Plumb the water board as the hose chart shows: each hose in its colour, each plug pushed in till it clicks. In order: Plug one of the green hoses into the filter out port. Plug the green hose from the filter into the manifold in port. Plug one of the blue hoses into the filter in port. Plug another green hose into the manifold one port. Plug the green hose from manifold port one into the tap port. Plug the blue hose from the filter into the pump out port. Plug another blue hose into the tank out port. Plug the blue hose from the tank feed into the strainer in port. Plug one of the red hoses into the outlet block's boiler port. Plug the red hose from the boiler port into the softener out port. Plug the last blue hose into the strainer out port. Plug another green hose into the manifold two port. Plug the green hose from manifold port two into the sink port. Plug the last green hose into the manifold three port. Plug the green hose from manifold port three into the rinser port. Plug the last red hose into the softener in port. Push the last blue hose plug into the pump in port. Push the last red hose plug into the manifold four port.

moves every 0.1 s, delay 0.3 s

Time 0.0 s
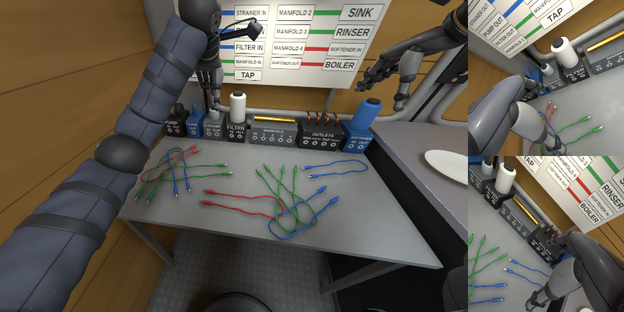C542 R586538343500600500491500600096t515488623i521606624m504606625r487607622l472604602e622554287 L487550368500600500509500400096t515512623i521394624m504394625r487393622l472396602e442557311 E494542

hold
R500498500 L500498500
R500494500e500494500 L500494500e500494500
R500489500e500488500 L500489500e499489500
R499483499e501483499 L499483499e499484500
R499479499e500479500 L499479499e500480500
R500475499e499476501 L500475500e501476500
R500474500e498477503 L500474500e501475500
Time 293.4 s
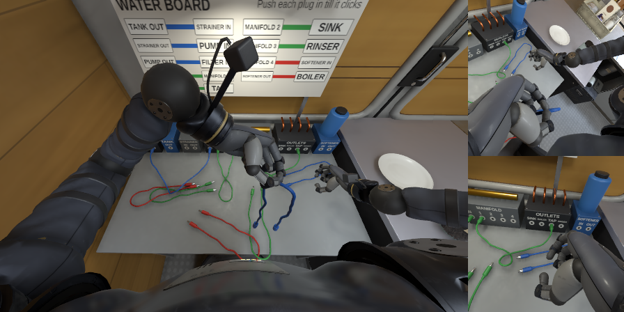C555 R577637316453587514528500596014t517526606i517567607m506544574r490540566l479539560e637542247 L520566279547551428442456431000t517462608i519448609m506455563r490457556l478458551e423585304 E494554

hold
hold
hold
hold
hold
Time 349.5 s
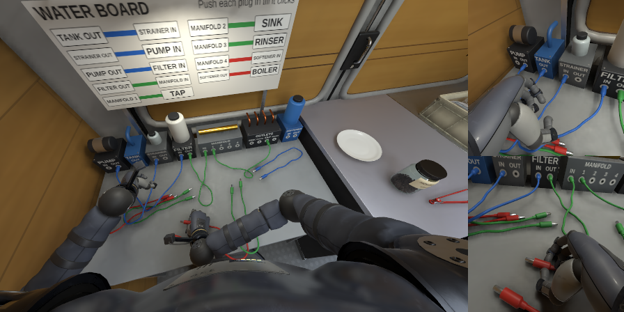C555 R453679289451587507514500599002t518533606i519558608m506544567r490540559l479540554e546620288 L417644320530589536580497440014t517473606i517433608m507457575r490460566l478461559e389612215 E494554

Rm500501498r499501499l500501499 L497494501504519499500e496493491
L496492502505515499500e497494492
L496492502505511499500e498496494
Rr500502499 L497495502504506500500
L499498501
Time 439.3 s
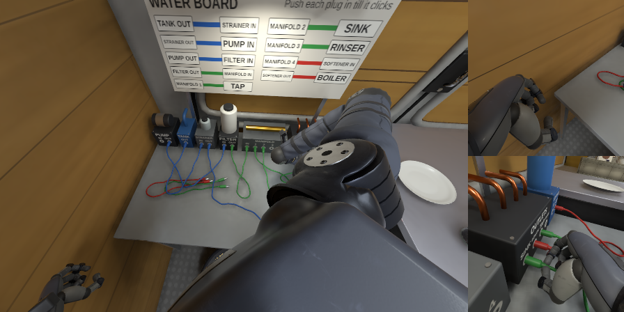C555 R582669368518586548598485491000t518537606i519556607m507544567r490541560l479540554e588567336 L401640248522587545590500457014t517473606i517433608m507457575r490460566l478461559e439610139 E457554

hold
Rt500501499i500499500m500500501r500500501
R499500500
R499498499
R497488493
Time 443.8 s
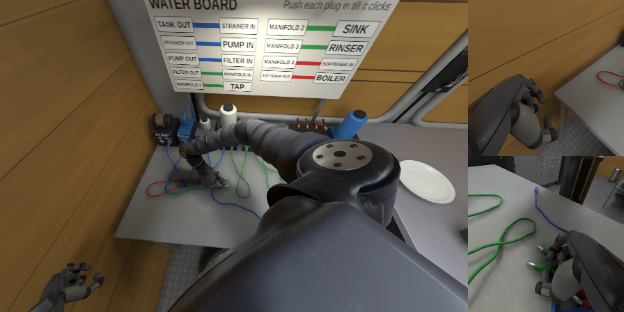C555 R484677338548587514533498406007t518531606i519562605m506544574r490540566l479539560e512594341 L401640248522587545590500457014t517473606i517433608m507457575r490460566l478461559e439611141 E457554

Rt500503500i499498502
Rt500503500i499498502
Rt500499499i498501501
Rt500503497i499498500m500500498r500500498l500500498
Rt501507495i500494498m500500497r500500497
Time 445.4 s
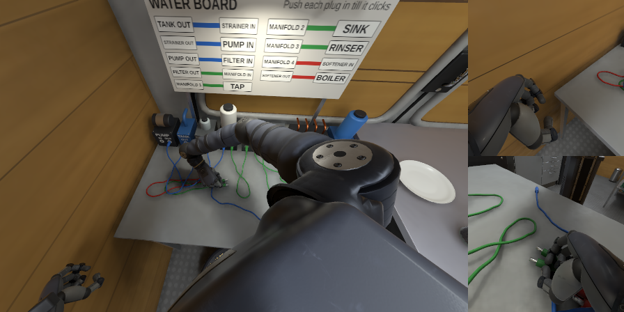C555 R484677338548587515533498406000t518538605i520554602m506544568r490541561l479540555e512594341 L401640248522587545590500457014t517473606i517433608m507457575r490460566l478461559e439610141 E457554

R505502514t500502499i499501502l500501498e500496503
R507502517r499500500l500501500 L500500501
R507503515t500501500i500501503m500500501
R505502509t500502500i500499502m500499500
Rt500503499i500499501m500500499r500500499l500500499
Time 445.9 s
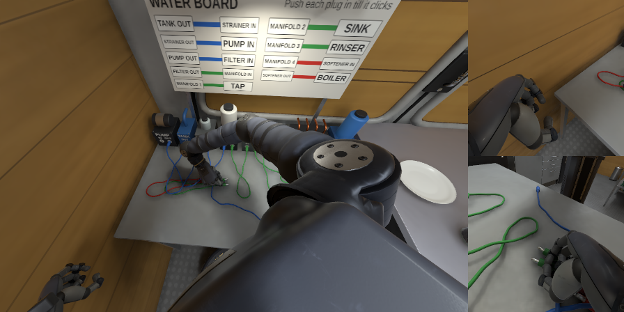C555 R486676340547587516533499406000t518540604i520553603m506544566r490542558l479541553e514592342 L401640248522587545590500457014t517473606i517433608m507457575r490460566l478461559e439610140 E457554

Rt500504498i500498500m500500498r500501498
R501503502t500504498i500498500m500501498r500501498l500500498
Rr500501498
R501503501
Rm500500499
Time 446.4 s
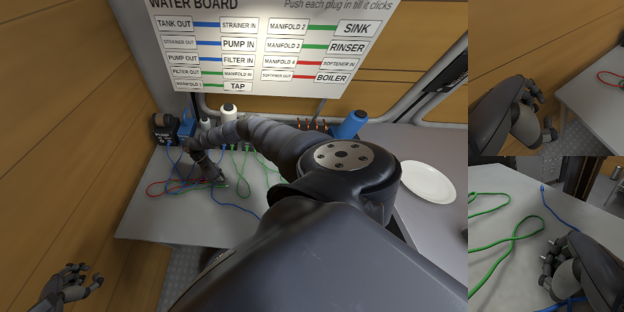C555 R487676344547587516532500405000t518541605i520553605m506544564r490542557l478541552e514592342 L401640248522587545590500457014t517473606i517433608m507457575r490460566l478461559e439610140 E457554

hold
hold
L500500500
R500500501
R498490499t500499500i499502501m500500502r500499502l501500501
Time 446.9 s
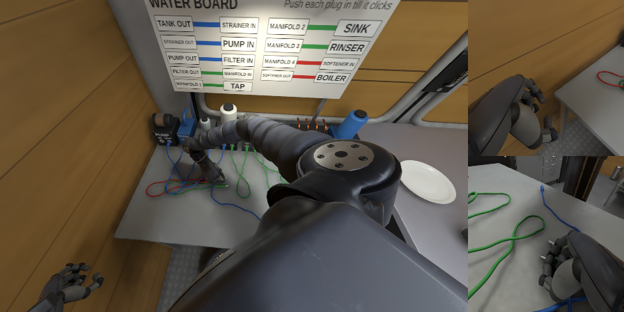C555 R487676344547587516533499405000t518541604i519553605m506545563r490543556l478541551e514592342 L401640248522587545590500457014t517473606i517433608m507457575r490460566l478461559e439610140 E457554

R494479496500499500500t500491502i499510502m500499508r500499503l501499503
R485473490500497500500t500486502i498514502m500500507r500498508l500498505
R479473484500496500500t500487503m500500504r500499505l500499504
R479477484500496500500t500493501m500499505r500500502
R485483488500497500500r500500502l501500502e489490501
R492491494t500500499e493495500
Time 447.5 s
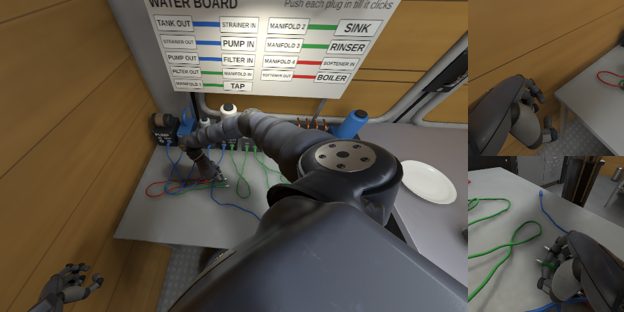C555 R484668341547587517535500406005t518533606i518562607m506544569r490541560l478540554e514588343 L401640248522587545590500457014t517473606i517433608m507457575r490460566l478461559e439610139 E457554

R499498499r500500502l500500502e498499500 L501500501
Rr500500502l500500502
hold
Rr500499501
R501503500500501500500
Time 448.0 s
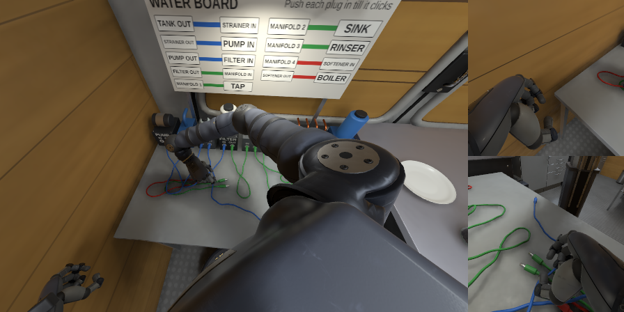C555 R477661336546587519539500408013t518527607i517567608m506543574r490541565l478540558e510585344 L401640248522587545590500457014t517473606i517433608m507457575r490460566l478461559e439610140 E457554

R509513500500504500500
R517522500500508500500
R518526501500508500500
R514525501500506500500
R507521501
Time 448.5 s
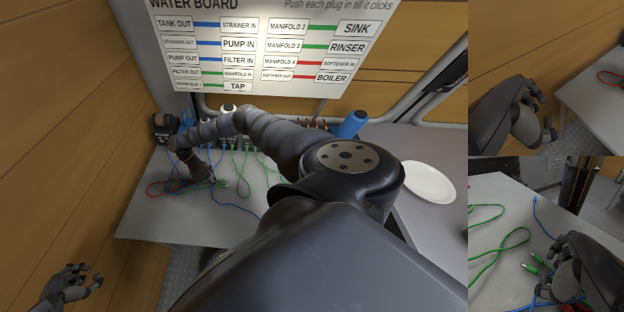C555 R480665336547587517535500406013t518527606i517567608m506543574r490540566l478539559e514587344 L401640248522587545590500457014t517473606i517433608m507457575r490460566l478461559e439610140 E457554

R501516501500499500500
R499510502500497500500
R499506504500496500500
R499506504500495501500
R499507504501495500500i499502502
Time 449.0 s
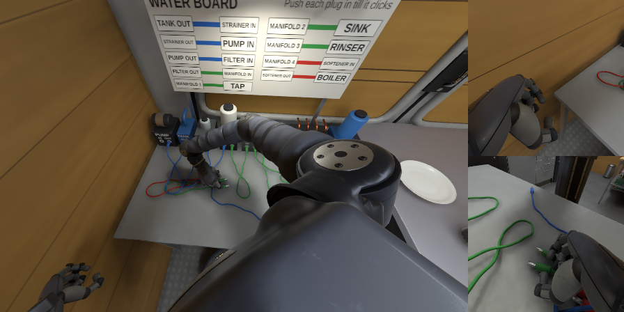C555 R485675337548587514528500404013t518527606i517567608m506543574r490540566l478539559e514592341 L401640248522587545590500457014t517473606i517433608m507457575r490460566l478461559e439610140 E457554

R499509505501496500500
R499511505501496501500t500505500i499498502 L499500501
hold
hold
R501510503503500500500t500502500i499497501
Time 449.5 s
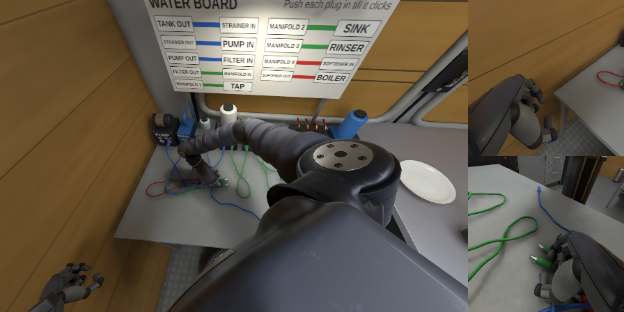C555 R483676340547587517537498407013t518527606i519566606m506543574r490540566l478539559e510593340 L401640248522587545590500457014t517473606i517433608m507457575r490460566l478461559e439610140 E457554

Rt500502500i499497501
hold
Rt500502500
Rt500502500
hold
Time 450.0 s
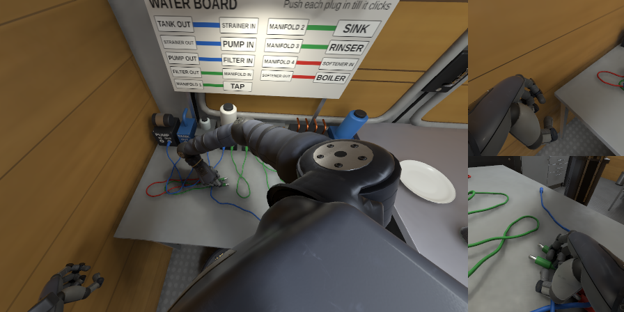C555 R483676340547587517538497408007t518532607i519565607m506543574r490540566l478539559e509593340 L401640248522587545590500457014t517473606i517433608m507457575r490460566l478461559e439610141 E457554

Rt500502500i499501501
hold
R502510503i499501501
Rt500498499
Rt500501498i499497500m500500498r500500498l501500499
Rt501504497i500493499m500500497r500500497l501500497
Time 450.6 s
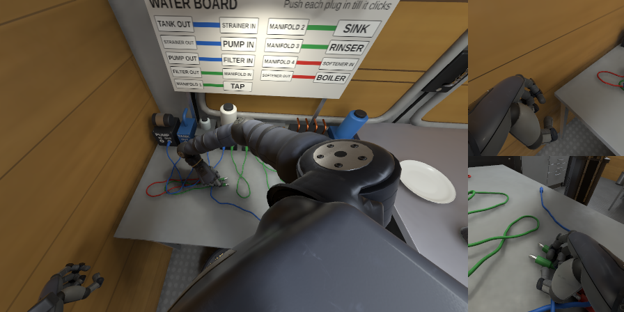C555 R483676340547587517538497408004t518536607i519567606m506543574r490540566l478539559e509593340 L401640248522587545590500457014t517473606i517433608m507457575r490460566l478461559e439610141 E457554

Rt501506496i500492498m500500497r500500497
Rm500500497r500500497l501500497
Rt500503499m500500497r500500497
Rt500500501i499499502m500500497r500500497l500500498
Rt499498502i498502503m500500497r500500497l500500498
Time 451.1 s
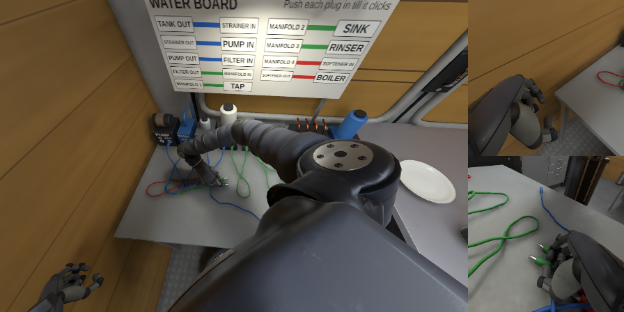C555 R483677340547587517538498408000t519539603i519562604m506543571r490540563l479540557e509593340 L401640249522587545590500457014t517473606i517433608m507457575r490460566l478461559e439610141 E457554

Rt499498502i498502504m500501498r500501498l500501499
R500509500t499500501i498502504m500501500
Rt500502500i499501504r500501500
Ri499501503
Rt500504499i499500503r500501500
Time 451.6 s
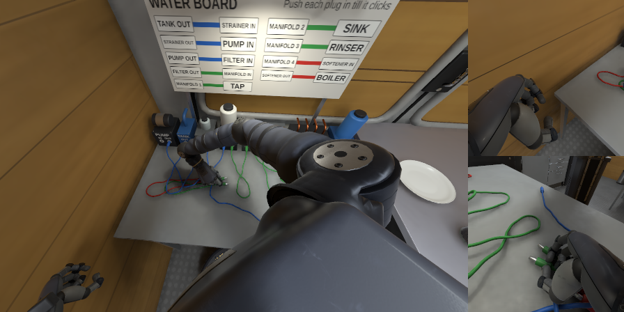C555 R483677340547587518538498408000t518538605i520559603m506544567r490540560l479540554e510593340 L401640248522587545590500457014t517473606i517433608m507457575r490460566l478461559e439610141 E457554

Rt500504498i499499502m500500499r500501499
Rt500505498l500500499
R500509501501501501500
R501504500501505503500t500501499i499502503m500500501r500500501l500500501
R502500499500508506500t499494502i498506505m500499505r500500502l501499504
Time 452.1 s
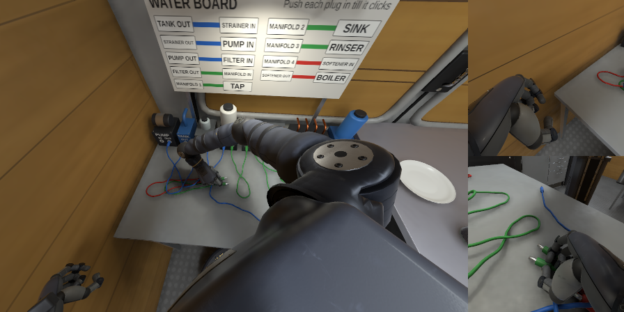C555 R483677340547587518538498408000t518538605i520558603m506544567r490542559l479541554e510593340 L401640248522587545590500457014t517473606i517433608m507457575r490460566l478461559e439610141 E457554

R502499500497506510500t500490503i498509505m500499507r500497504l500499503
R502500500496503514500t500490503i498508504m500500506r500497504e525492512
R502502500496501515500t500494501i498507504m500500502r500499503l500500502
R501504501496500514500t499498499m500500501
R501507501t500500498i499503502r500501501
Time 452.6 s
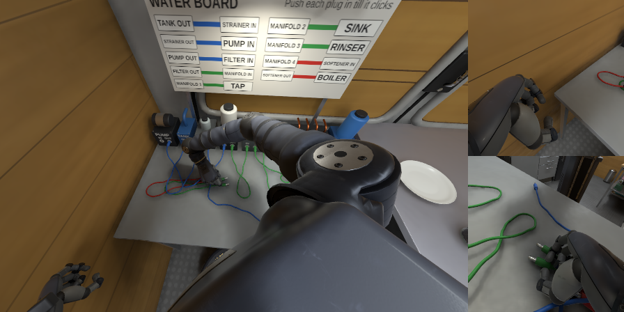C555 R483676339535593510530499405008t518530608i518563606m506543573r490539563l478540557e520590344 L401640248522587545590500457014t517473606i517433608m507457575r490460566l478461559e439610140 E457554

R500508500499500503500t500500499r500501501l500500501
R500509499r500501501
R500509498t500505500i500497501l500499501
Ri500497501
Ri500497501
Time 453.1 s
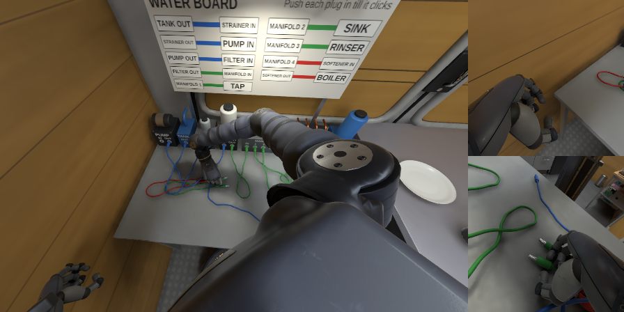C555 R483677340522597506531499405011t517528606i518565607m506543574r490540565l479540559e525590345 L401640248522587545590500457014t517473606i517433608m507457575r490460566l478461559e439610140 E457554

Ri501495500
Rt500501500i501495500
Rt500499500i500498499
Rt500504498i500494497m500500498r500500498l501501498
Rt501509496i502491495m500500497r500500497
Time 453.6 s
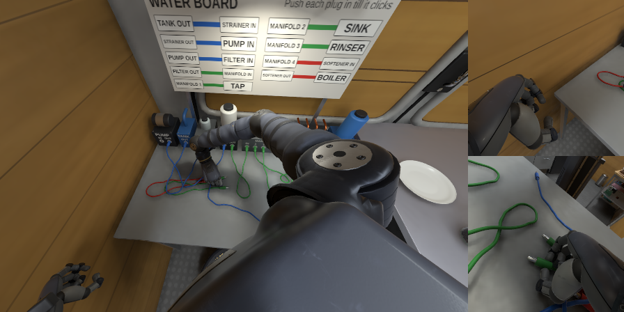C555 R483679339522597507531499405004t518533606i518560608m506543574r490541566l478539559e525591345 L401640248522587545590500457014t517473606i517433608m507457575r490460566l478461559e439610140 E457554

Rm500500497l501500497
Rt501509496i502491496m500500497r500500497l500500498
Rt500506498i500494498m500500497l500500498
Rt500503499i499496499m500500497r499500497l500500498
Rt500504499m500500497r499500497l501501498
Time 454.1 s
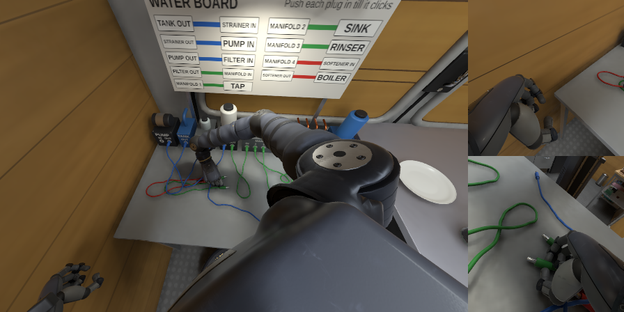C555 R483679339522597507531500405002t518534605i520558607m506543571r491540563l479539557e525591345 L401640248522587545590500457014t517473606i517433608m507457575r490460566l478461559e439610140 E457554

Rt501505498i501494497m500500497l501501498
Rt500506498i501493497m500500497r500501497l500501498
R501500501t501508497i502492496l500500498
R502498502500497500500t501509496i502491496m500501498l500501498
R503495505500493500500t501508497i501492496r500501499
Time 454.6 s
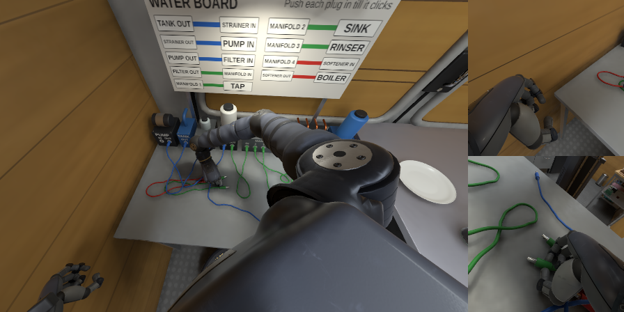C555 R483679339522597507531500405002t518534606i518558608m506543566r490541559l479540553e525591345 L401640248522587545590500457014t517473606i517433608m507457575r490460566l478461559e439610140 E457554

R507496510500486500500t500505498i500495497r500501499l500501499
R511498513500481500500t501504499i501495498m500501499r500502499
R512500514500479500500t501504498m500501500
R512501514500480500500
R508502511501485500500
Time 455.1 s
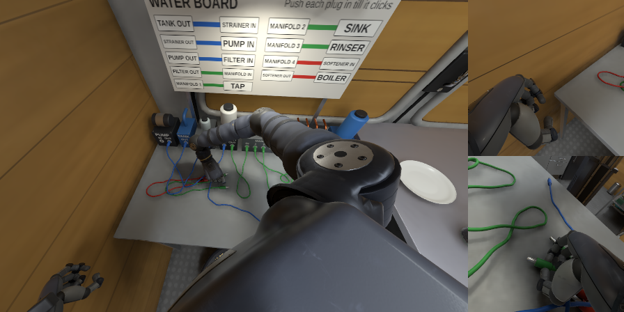C555 R486677343520597511549500413003t517534606i518558608m506545563r490542556l478542551e525589346 L401640248522587545590500457014t517473606i517433608m507457575r490460566l478461559e439610140 E457554

R505502506501491499500t500503498i500496498
R502501502504496496500t500501500i500499500
R500501501507499492500t500499500i500501500
R498501499509500490500t500497501i500502500e479502494
R498501498510500489500t500496501i500503499
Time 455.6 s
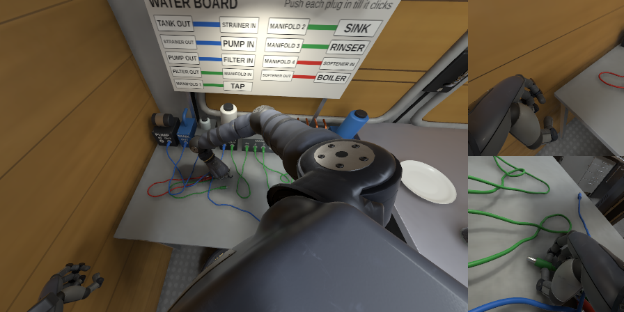C555 R490678348518597517568500427004t518533606i518559608m506545563r490543556l478542551e525588346 L401640248522587545590500457014t517473606i517433608m507457575r490460566l478461559e439610140 E457554

R499501499509500490500t500495501i500505500
R500502499507500493500t499506499i500494499m500498511r500497510l501497509
R500502499504500496500t500506499i500494500
R501502499i500494499
R501502500t500500498i501498498
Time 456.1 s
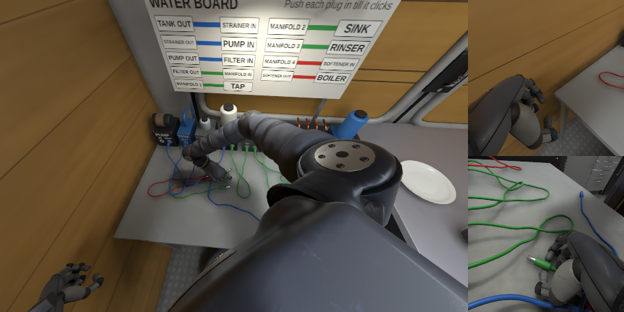C555 R490678349535588532568500427011t518529607i518563609m506545564r490543556l478542551e515590343 L401640248522587545590500457014t517473606i517433608m507457575r490460566l478461559e439610140 E457554

Rt500505497i501494497m500501498r500500498l500501498
Rt501509496i502491495m500500497r500500497l501500497
Rt500509496m500500497r500500497l501500497
Rt501509496i502491495m500500497r500500497l501500497
R500501500m500500497r500500497
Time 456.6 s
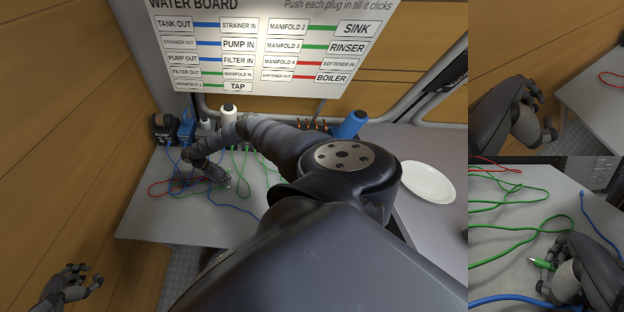C555 R490679348537587534568500427003t518532606i519558608m507544573r490540564l479539558e513591342 L401640248522587545590500457014t517473606i517433608m507457575r490460566l478461559e439610140 E457554

R500498500t500511495i501489494m500500497r500500497l500500498
R500487500t501512494i501487493m500500497r500500497l500500498
R502475501t501510495i502489494m500500497l500500498
R506465500501498501500t501506497i501492496m500500497r500501498l500501498
R514462500502495502500t501505498i498494497m500500497
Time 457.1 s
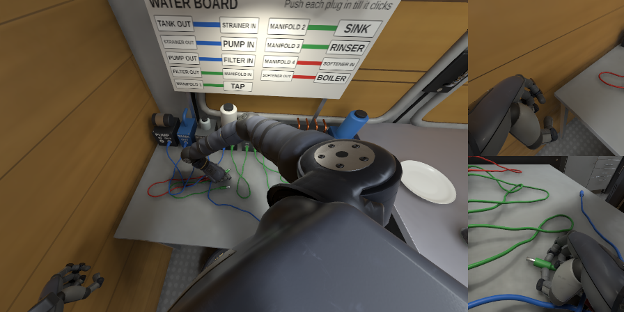C555 R490678348537587534568499427002t518534606i518558608m507544568r490540560l479539554e513591342 L401640248522587545590500457014t517473606i517433608m507457575r490460566l478461559e439610140 E457554

R529468501502490503500i499493497m500501498r499501499l500501499e537473518
R544478501503485504500t501507497i501491496r499501499l500501499e548473516
R554489500503482506500t501506497i501492496m500501499
R558497500502480507500t501505497i501493496r500501499l500501499
R560500500502480507500r500501499
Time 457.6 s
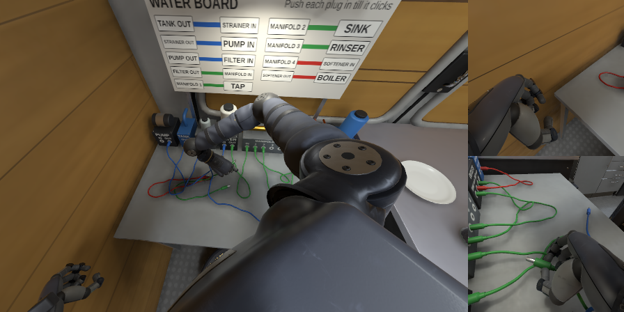C555 R502659349526587542578506438003t518534606i519558608m507544563r490541557l479541552e533576352 L401640248522587545590500457014t517473606i517433608m507457575r490460566l478461559e439610140 E457554

R560501501502480507500r500502499
R557502502501480507500t500505498
R552503506500481507500t500506497
R543507514500484506500t499505498
R534512521499488504500t500506497
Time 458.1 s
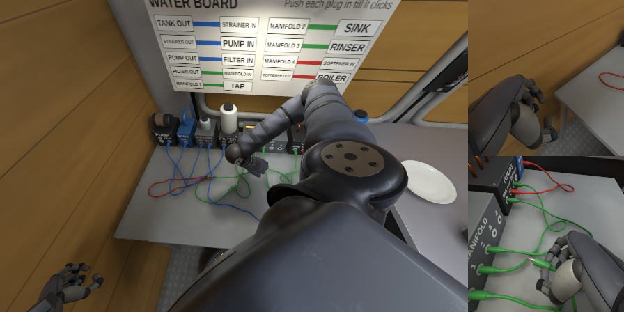C555 R534659350495587550594521473003t518534606i518558608m507545563r490543556l478542551e569567348 L401640248522587545590500457014t517473606i517433608m507457575r490460566l478461559e439610140 E457554

R521515527499493502500t500507496i502491495
R511515528499497501500t500509496i502490495
R505513526499499500500t500510495i502489493
R503511520499499500500t501511495i502488493
R501506510t501512494i503487492
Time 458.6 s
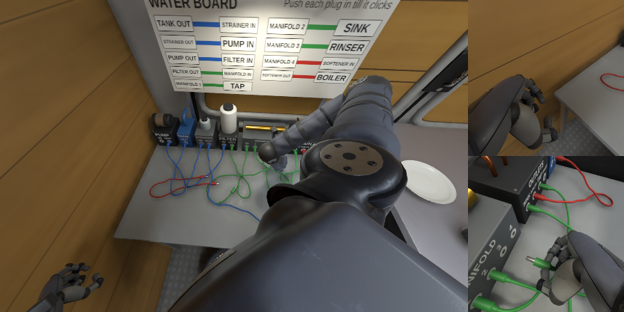C555 R549666361480586546596527491003t518534606i519558608m507545563r490543556l478542551e586561339 L401640248522587545590500457014t517473606i517433608m507457575r490460566l478461559e439610140 E457554

Rt501510495i502489494
R500499500t501506497i502492496
Rt500505498i501494497
hold
hold
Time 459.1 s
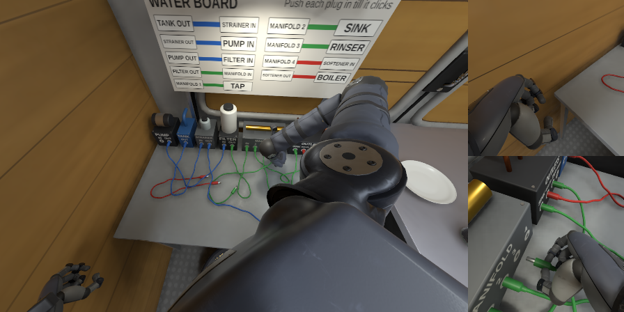C555 R550669367479587545596527492003t517534606i518558608m507545563r490543556l478542551e584562340 L401640248522587545590500457014t517473606i517433608m507457575r490460566l478461559e439610140 E457554

R500500504499499501500
R500500509498499501500
R500500509
R499500507
R500500506
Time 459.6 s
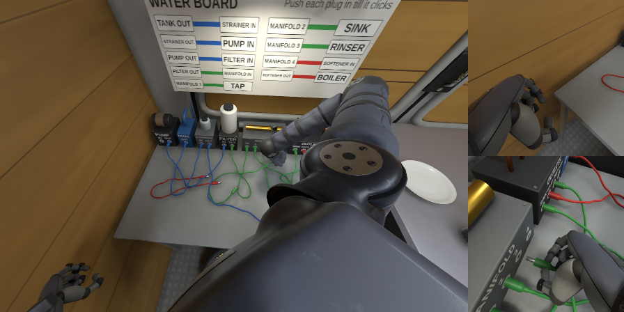C555 R550669368478587544596528492003t517534606i518558608m507545563r490543556l478542551e585562340 L401640248522587545590500457014t517473606i517433608m507457575r490460566l478461559e439610140 E457554

R501500505
R501500503
hold
hold
hold
